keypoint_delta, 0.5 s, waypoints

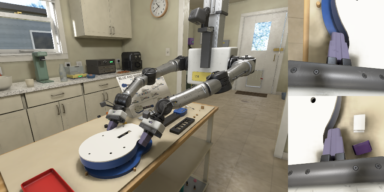R -180 377 725, -33 69 -64, -81 15 57, 0. L -15 367 584, -53 70 -48, -70 -5 71, 0. Base. Camera 436, -1 27 96, 100 3 0

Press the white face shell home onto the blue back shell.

R504500497 L495500504498500503504500496 B500500500
